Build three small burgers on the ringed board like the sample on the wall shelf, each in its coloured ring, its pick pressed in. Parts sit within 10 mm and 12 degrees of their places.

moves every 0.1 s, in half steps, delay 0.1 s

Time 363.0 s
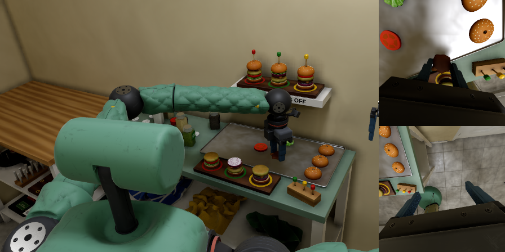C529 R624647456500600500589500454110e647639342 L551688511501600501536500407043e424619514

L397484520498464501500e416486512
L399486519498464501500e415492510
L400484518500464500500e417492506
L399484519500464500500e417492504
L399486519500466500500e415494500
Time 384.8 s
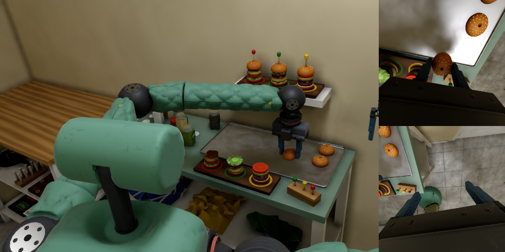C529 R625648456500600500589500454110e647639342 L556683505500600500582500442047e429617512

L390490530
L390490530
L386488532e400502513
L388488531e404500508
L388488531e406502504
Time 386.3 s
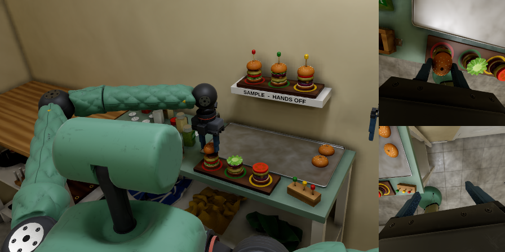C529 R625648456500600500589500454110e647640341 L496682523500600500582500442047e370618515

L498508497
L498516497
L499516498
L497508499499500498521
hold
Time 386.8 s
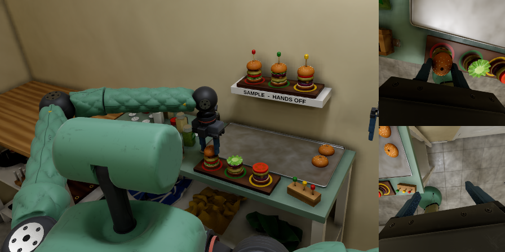C529 R625648456500600500589500454110e647639341 L496686523500600500582500443047e370620515

hold
hold
hold
hold
L501472497
L506444498502500499500
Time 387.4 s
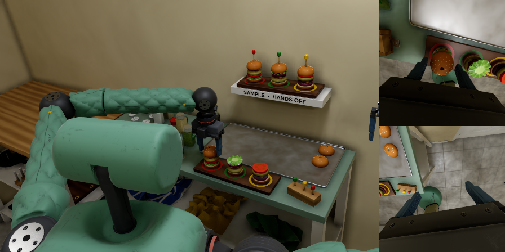C529 R625648456500600500589500454110e647640341 L496684523500600499582500442068e370619515

L522420497
L541416493503500498500e549460498
L570432488505500497500e576464501
L591458488505500497500e595478505
L600488487505500497500e605496508
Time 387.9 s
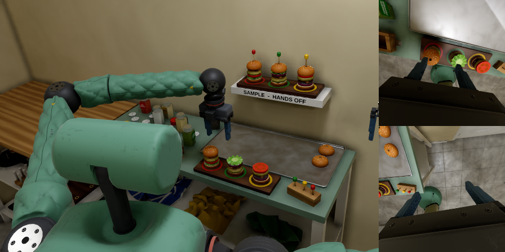C529 R625648456500600500589500454110e647640341 L510667521502600502582500442068e382610514

L606504488505500497500e611504506
L605516486507500495500e610512504
L602516486507500495500e609514500
L603516484507500495500e611516496
L603518484507500495500e611518492
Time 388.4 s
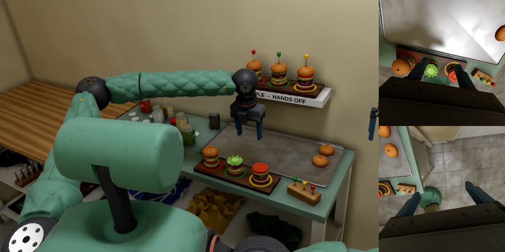C529 R625648456500600500589500454110e647639341 L538671518505600507582500443068e409610514

L603518484505500494500e609520488
L605518486505500494500
L601516488507500495500
L603518487507500495500
L603516487507500495500
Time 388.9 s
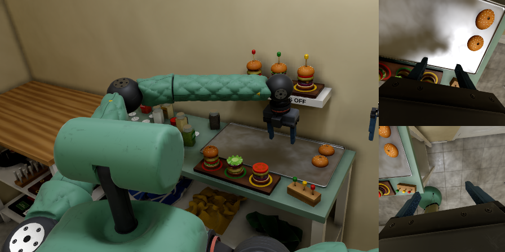C529 R625648456500600500589500454110e647639342 L569677514508599512582500443068e435614510

L603518487507502495500
L599526485507502495500
L593536487505500494500
L569550491
L543558495503500498500
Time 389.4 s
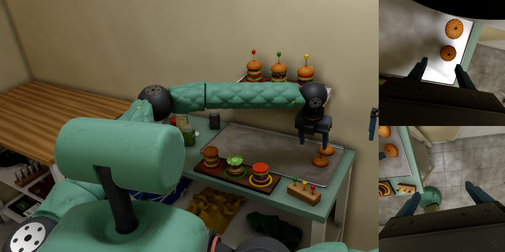C529 R625648456500600500589500454110e647639342 L591685511511598515582500442068e458621502

L516550499503500498500
L505536497
L499516498
hold
hold
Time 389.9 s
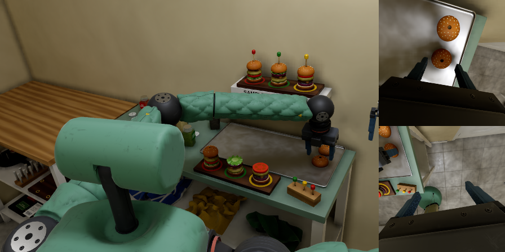C529 R625648456500600500589500454110e647639342 L594694511512598517582500442068e460626501

hold
L499516503
L500534507
L502536506
L501526504
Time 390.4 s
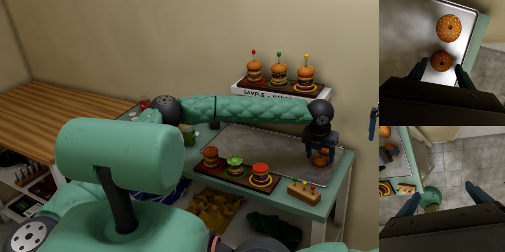C529 R625648456500600500589500454110e647639342 L595700512512598517582500442068e461629501

L498512501
hold
hold
L498496497500500500476
hold
hold
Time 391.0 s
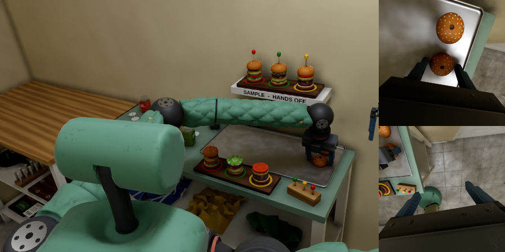C529 R625648456500600500589500454110e647639342 L595702513512598517582500442057e462630501

L497496499
hold
hold
hold
hold
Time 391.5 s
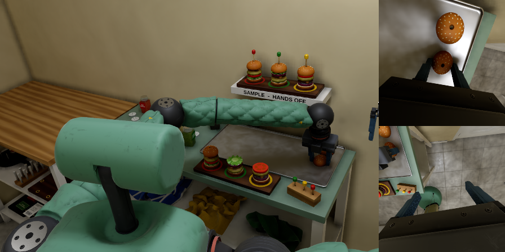C529 R625648456500600500589500454110e647639342 L595702513512598517582500442047e462630501

L491472497
L479448498
L447440498e463466513
L418450494
L399460494
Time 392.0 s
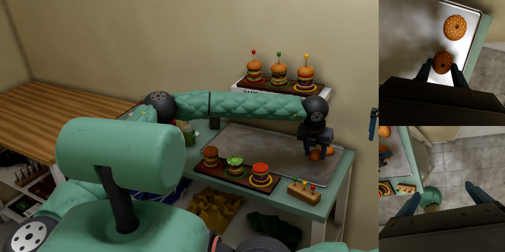C529 R625648456500600500589500454110e647639342 L583691512512598517582500442047e451622505

L393472493
L392478492
L391478490
L392478492
L389476491
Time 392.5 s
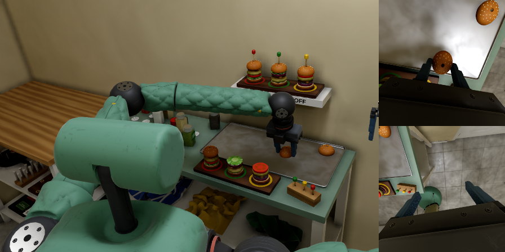C529 R625648456500600500589500454110e647639341 L558686511512598517582500442047e425615513

L389478491e410486514
L389478491e409486509
L391478493e410490506
L393478493e410494504
L403482494e419500502
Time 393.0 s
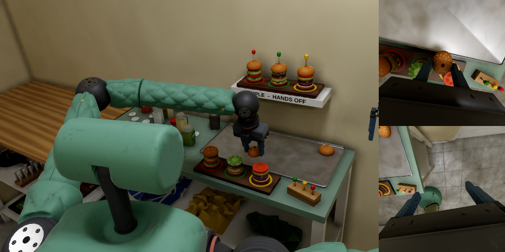C529 R625648456500600500589500454110e647639341 L527680509513598517582500442047e398610515

L418490494e432502501
L443504495
L466514497
L486510497
L494502499
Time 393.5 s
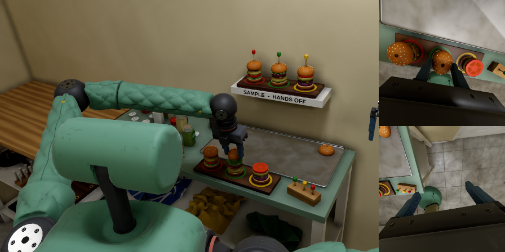C529 R625648456500600500589500454110e647639341 L517682508512598517582500442047e386611515

hold
hold
L496506498
L498514497
L498516497
L498510497500500500521
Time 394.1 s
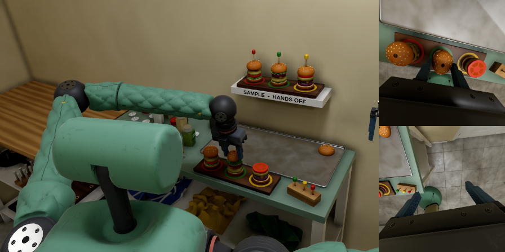C529 R625648456500600500589500454110e647639341 L517684508512598517582500442047e386612515

hold
hold
hold
hold
hold
L500470500502500499500
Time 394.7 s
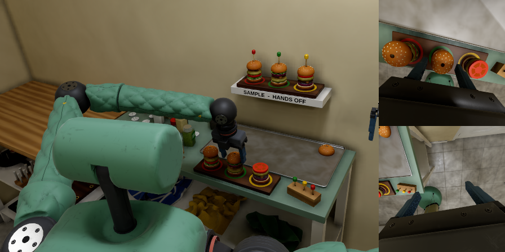C529 R625648456500600500589500454110e647639341 L517685508512598517582500442068e386612515

L507440503503500498500
L528418505505500497500
L552422508507500495500e552466491
L581450515508500494500e579478494
L600484518510500493500e597498499
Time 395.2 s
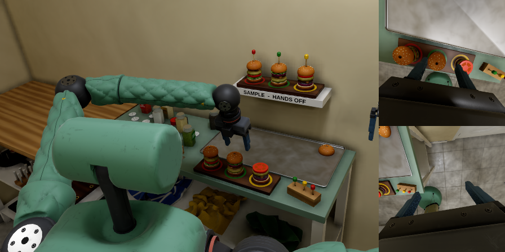C529 R625648456500600500589500454110e647640341 L525670510514597520582500442068e394604513

L610514522512500492500e608516501
L605528522513500491500
L604534521512500489500
L601534520512500489500
L604536521515500490500
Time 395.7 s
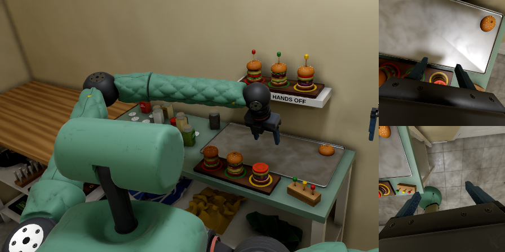C529 R625648456500600500589500454110e647639342 L553675516521593529582500442068e418609512

L604534521515500490500
L604534521513500491500
L601536520513500491500
L604534521513500491500
L601532520510500490500
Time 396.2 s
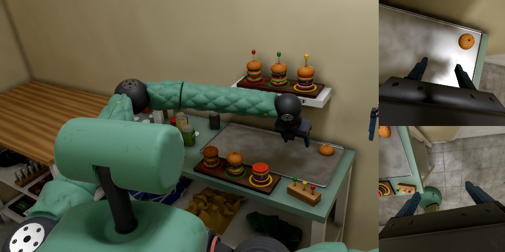C529 R625648456500600500589500454110e647639342 L581685521527588540582500442068e443617507

L592532517509500492500
L578528514508500494500
L558520511
L536510507
L516502506
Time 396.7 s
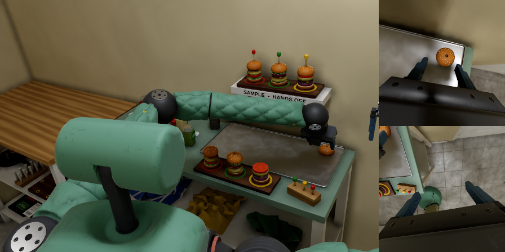C529 R625648456500600500589500454110e647639342 L603693525531584544582500442068e460624501

L503500501
L497498499
hold
L500500500
L506516508
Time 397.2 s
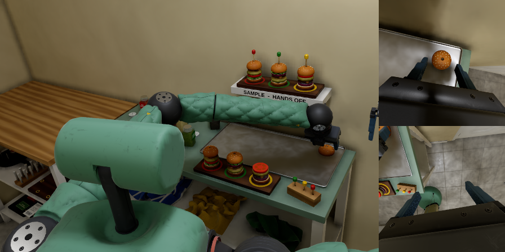C529 R625648456500600500589500454110e647639342 L604693526531584545582500442068e461625501

L510532518
L510534518
L507524514
L503510505
hold
